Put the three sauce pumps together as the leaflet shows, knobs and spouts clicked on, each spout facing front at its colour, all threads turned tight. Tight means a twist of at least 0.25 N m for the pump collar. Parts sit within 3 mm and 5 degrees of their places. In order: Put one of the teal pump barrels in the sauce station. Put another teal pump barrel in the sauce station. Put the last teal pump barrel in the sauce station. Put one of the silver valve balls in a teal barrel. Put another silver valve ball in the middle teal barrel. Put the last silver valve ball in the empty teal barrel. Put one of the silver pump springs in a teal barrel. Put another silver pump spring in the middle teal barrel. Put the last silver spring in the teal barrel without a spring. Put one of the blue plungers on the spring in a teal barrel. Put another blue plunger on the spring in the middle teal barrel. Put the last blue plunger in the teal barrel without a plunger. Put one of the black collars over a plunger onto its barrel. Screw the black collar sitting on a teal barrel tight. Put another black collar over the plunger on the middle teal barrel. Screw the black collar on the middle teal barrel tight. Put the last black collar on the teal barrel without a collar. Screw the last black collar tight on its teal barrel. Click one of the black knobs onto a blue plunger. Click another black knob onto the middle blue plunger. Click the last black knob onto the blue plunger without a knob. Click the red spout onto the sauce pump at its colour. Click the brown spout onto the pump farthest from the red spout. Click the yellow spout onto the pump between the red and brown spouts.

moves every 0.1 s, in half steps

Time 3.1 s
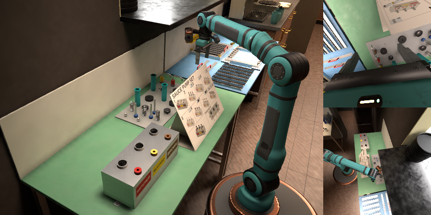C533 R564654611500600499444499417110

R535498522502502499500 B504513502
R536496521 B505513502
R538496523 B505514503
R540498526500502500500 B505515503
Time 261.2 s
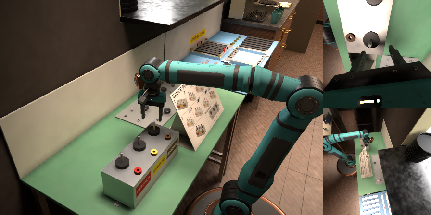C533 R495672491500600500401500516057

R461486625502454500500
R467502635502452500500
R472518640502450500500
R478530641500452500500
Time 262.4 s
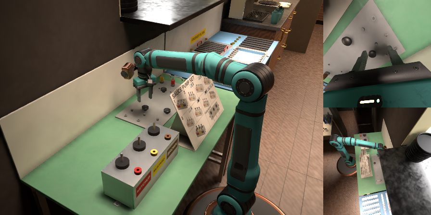C533 R485688556500600499418499443057

R500572601503466499500
R501568580503474500500
R501558552503482500500
R502544531
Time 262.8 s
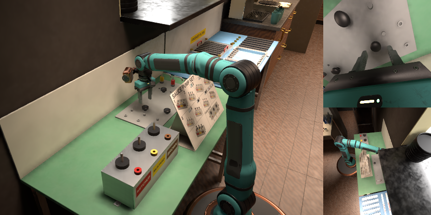C533 R484698569500600500427500431057

R502528513500496500500
R501514504500498500500
hold
hold
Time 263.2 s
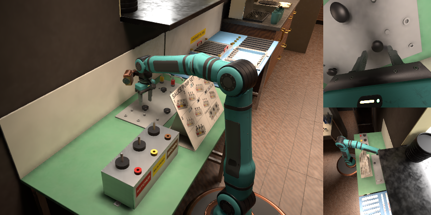C533 R484703572500600500430500429057

R500498497
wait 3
R500496497
hold
hold
R500512497
R500528497
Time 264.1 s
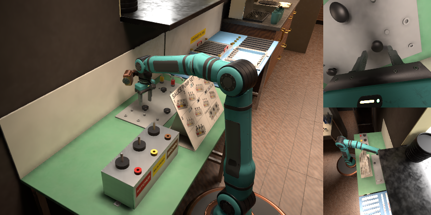C533 R484704572500600500430500429057

R500542497
R500544497
R500538497
R500528497
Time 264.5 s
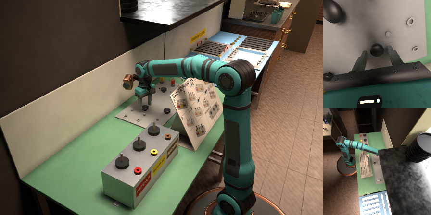C533 R484711572500600500430500429057

hold
R501506499
hold
R501498499500500500460
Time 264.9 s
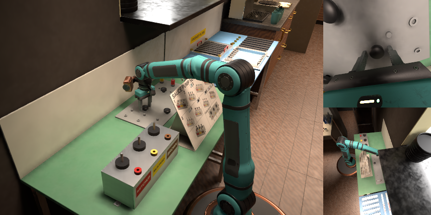C533 R484713572500600500430500429057

R501498499500500500460
R500498497500500500460
R500498497500500500490
R500498497500500500490
R501498499500500500490
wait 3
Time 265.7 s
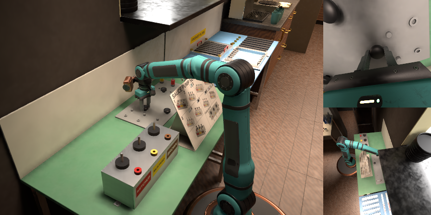C533 R484713572500600500430500429038

hold
R501482499
R501464496
R500442486
R496430469501498501500
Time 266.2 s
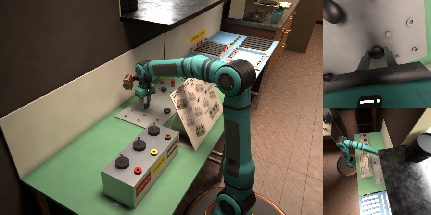C533 R484709571500600500430500429038

R494422439501496501500
R491420412500494500500
R490422391500494500500
R488426378500494500500
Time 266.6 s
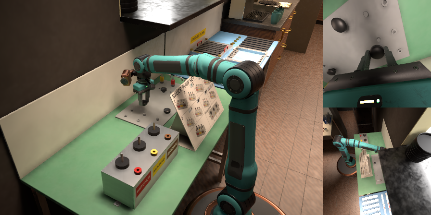C533 R483697560500600500432500427038

R488434371500494500500
R489438368500494500500
R488442366497494500500
R489444366497492500500
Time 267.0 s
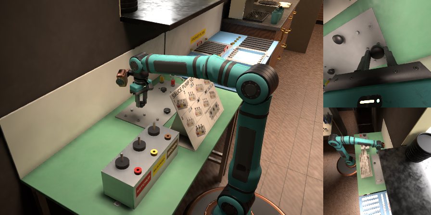C533 R481687539500600501434501425038

R489448364497492500500
R489452363498492501500
R487454362498494501500
R486454362498494501500
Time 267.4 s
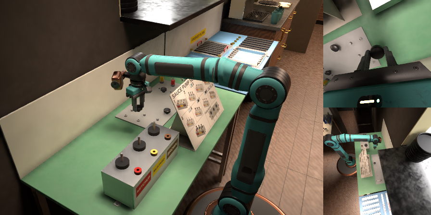C533 R479680520500600501437501422038

R487456361498492501500
R487458360498492501500
R488458359498492501500
R488460360497492500500
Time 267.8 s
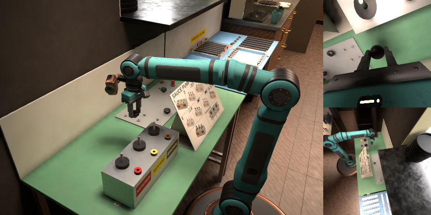C533 R476672495500600501441501420038

R486462359497492499500
R488464359497492499500
R487466359
R487468357498494501500
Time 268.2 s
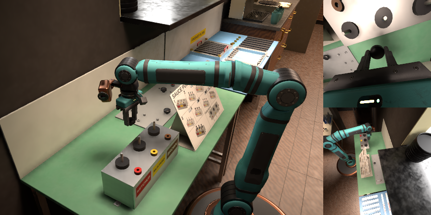C533 R474666472500600501444501417038

R485472357498492501500
R487476357498492501500
R487482363497492499500
R488490371497494499500
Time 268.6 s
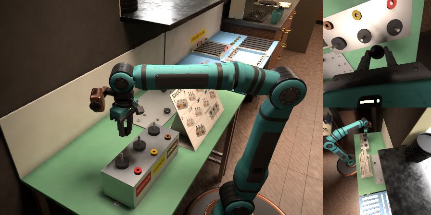C533 R472662450500600501448501415038

R489500391497494499500
R493510412
R496518442498496501500
R499520466
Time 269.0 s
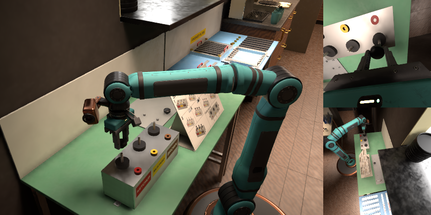C533 R470664434500600500450500413038

hold
hold
R502500499
hold
hold
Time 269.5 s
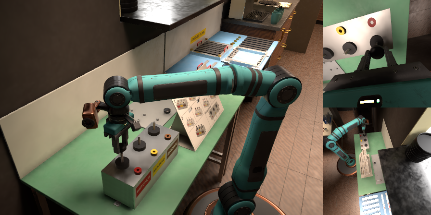C533 R470666432500600500451500413038

hold
R503498501
R504498503
hold
R504498503
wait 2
R503504501
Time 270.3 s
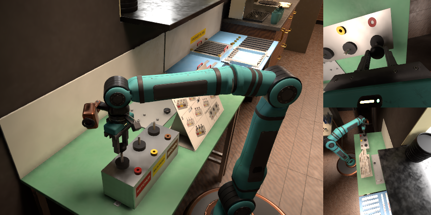C533 R470666433500600500451500413038

R503512501
R503520501
R503524501
R503526501
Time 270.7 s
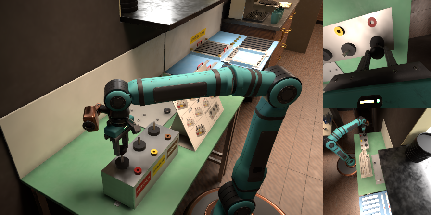C533 R470669433500600500451500413038

R503526501
R503522501
R503518501
R503520501
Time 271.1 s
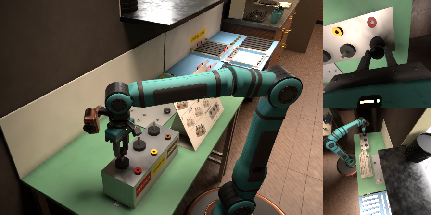C533 R470671433500600500451500413038

R502516499
R502506499
R502494499
R502476499
R503458501
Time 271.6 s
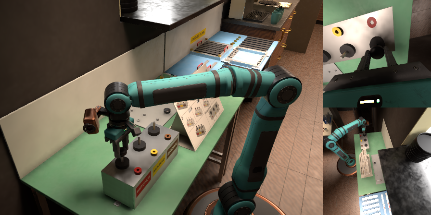C533 R470671433500600500451500413038

R503448501
R503452501
R503466501
R503476501
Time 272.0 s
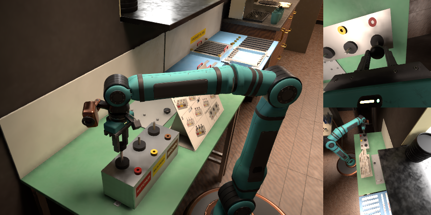C533 R470664433500600500451500413038

R503484501
hold
hold
R503506501
R503518501
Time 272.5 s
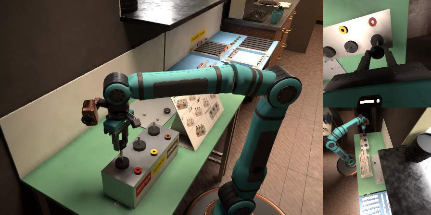C533 R470663433500600500451500413038

R503534501
R503542501
R503536501
R503526501500500500516
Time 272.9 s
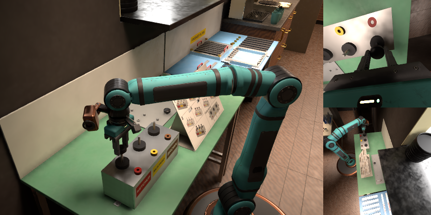C533 R470669433500600500451500413038

R503514501
hold
hold
R503496501
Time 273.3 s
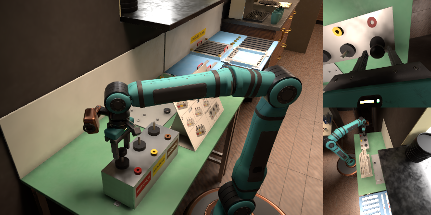C533 R470671433500600500451500413054

R502482499
R503466501
R503452505
R506448515
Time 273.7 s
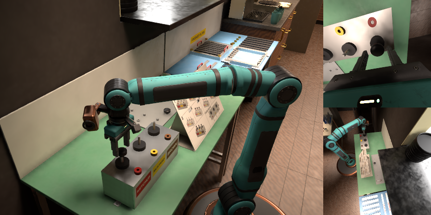C533 R470667433500600500451500413054

R512452541
R517460571
R525472603
R529484624
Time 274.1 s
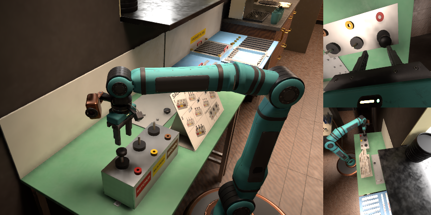C533 R472660442500600500451500413054

R532496636
R533504640
R534508643
R533512644503500501504
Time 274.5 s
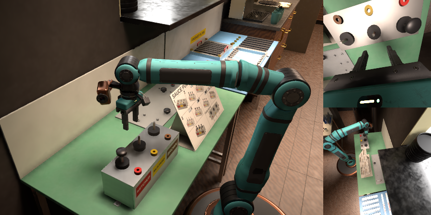C533 R476661464500600499451499413054

R533516644
R532518644
R532520643
R533520642
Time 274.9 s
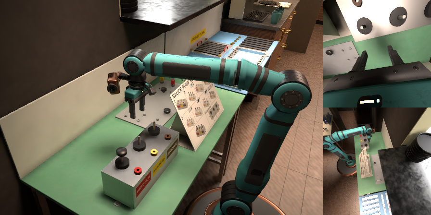C533 R481663487500600499451499413058

R533522642
R534522642
R533524642
R533526642
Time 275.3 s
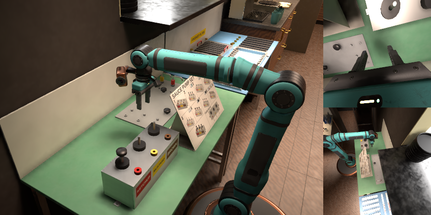C533 R486667510499600499451499413058

R532526643
R532528643
R532528641
R533530642
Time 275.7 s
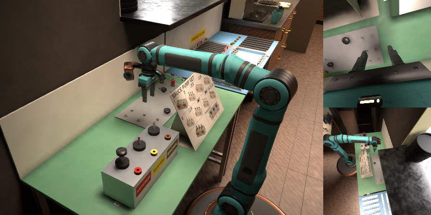C533 R491672533499600499451499413058

R531530641
R531530641
R531530641
R532532640
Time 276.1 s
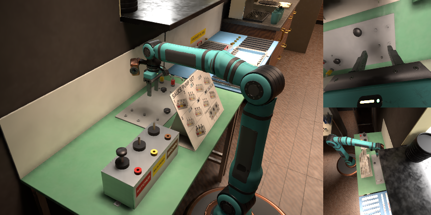C533 R496677555499600499451499413058

R532534640
R532536640
R532538640
R531538638
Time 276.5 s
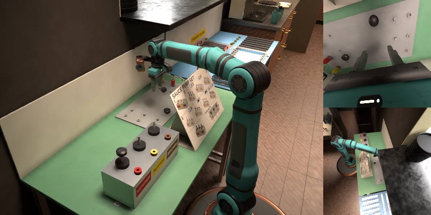C533 R501682578499600499451499413058

R531540638
R530540637
R530542637
R529544635
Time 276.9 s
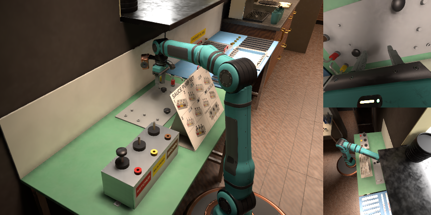C533 R506689600499600499451499413058

R528546629
R525548619
R523548597
R517546575
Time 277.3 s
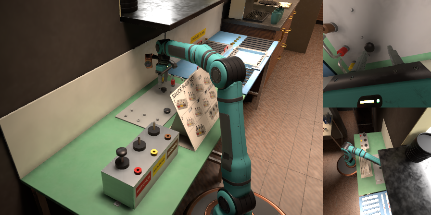C533 R510697620500600499451499413058

R511538549
R506530527
R504518511
hold
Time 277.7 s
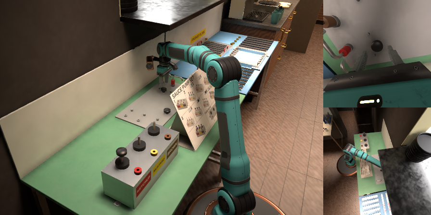C533 R511703627500600500451500413058

hold
hold
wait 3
R500496496
hold
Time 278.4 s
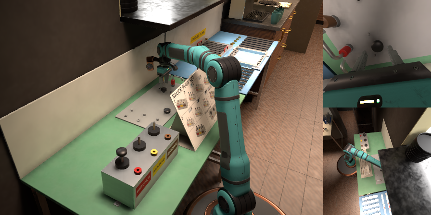C533 R511703627500600500451500413058

hold
R500496496
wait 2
R501510497
R501526497
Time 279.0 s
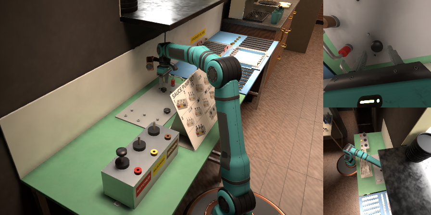C533 R511703627500600500451500413058

R499542498
R499546498
R501538497
R501528497
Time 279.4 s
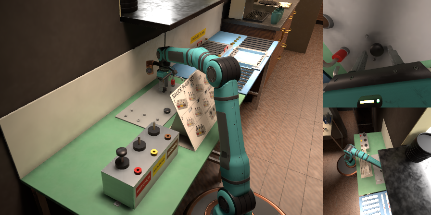C533 R511711627500600500451500413058

hold
hold
hold
R501498497500500500460
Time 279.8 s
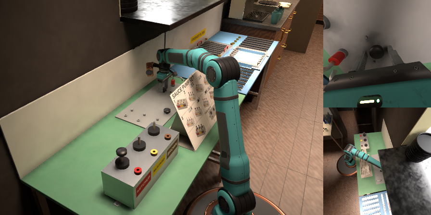C533 R511713627500600500451500413058

R501498497500500500460
R502498499500500500460
R502496499500500500461
hold
